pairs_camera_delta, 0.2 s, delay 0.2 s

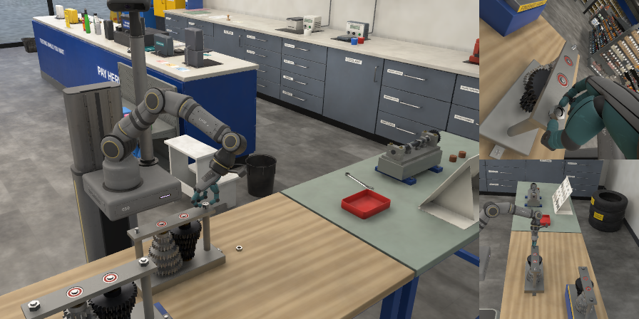R -105 146 1431, 0 91 42, -90 18 -40, 15, tips 14 20 90, 14 59 91, 5 37 55. Base. Camera 1733, 0 -91 -41

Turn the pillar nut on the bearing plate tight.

position x=-1 y=-1 z=+0 rotation rx=+0.1 ry=-47.8 rz=-21.5 grip=+1 thumb thumb_x=+0 thumb_y=-1 thumb_z=+0 index index_x=+0 index_y=+1 index_z=+0 middle middle_x=+0 middle_y=+0 middle_z=+8 | base forward=+0 left=+0 turn_left=+0.0
